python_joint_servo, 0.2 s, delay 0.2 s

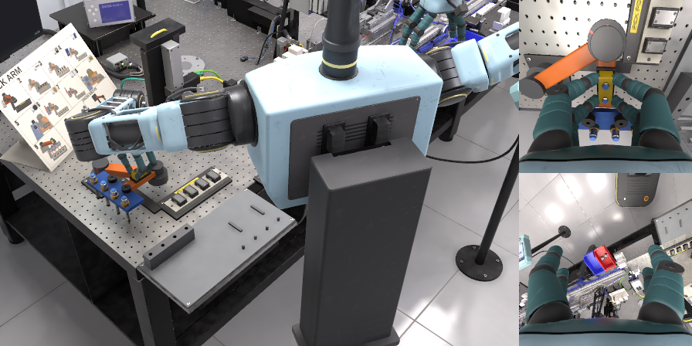R joints 36 120 -11 131 -53 95 120, 290 -347 497, 0 0 -100, 0 100 0, 112, tips 19 -66 131, 19 66 131, -19 66 131, -19 -66 131. L joints 56 53 -80 76 -107 68 -123, 499 352 112, 1 2 -100, -85 -53 -2, 12, tips 18 15 129, 19 -14 130, -19 -15 130, -19 14 129. Torso joints 922. Base. Camera -758 395 1180, 71 -22 -67, -30 -95 0
right.servo_j([0.637, 2.093, -0.189, 2.278, -0.925, 1.654, 2.087])
right.gripper.move(0.112)
right.move_thumb(0.019, -0.066, 0.131)
right.move_index(0.019, 0.066, 0.131)
right.move_middle(-0.019, 0.066, 0.131)
right.move_ring(-0.019, -0.066, 0.131)
left.servo_j([0.986, 0.921, -1.404, 1.319, -1.866, 1.194, -2.155])
left.gripper.move(0.012)
left.move_thumb(0.018, 0.015, 0.129)
left.move_index(0.019, -0.014, 0.130)
left.move_middle(-0.019, -0.015, 0.130)
left.move_ring(-0.019, 0.014, 0.129)
torso.move(0.922)
base.move(0.000, 0.000, 0.000)

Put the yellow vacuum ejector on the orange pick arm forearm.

right.servo_j([0.633, 2.092, -0.189, 2.278, -0.927, 1.652, 2.087])
left.servo_j([0.983, 0.915, -1.404, 1.308, -1.864, 1.190, -2.161])
left.gripper.move(0.022)
left.move_thumb(0.018, 0.020, 0.129)
left.move_index(0.019, -0.019, 0.130)
left.move_middle(-0.019, -0.020, 0.130)
left.move_ring(-0.019, 0.019, 0.130)
base.move(0.000, 0.000, 0.001)
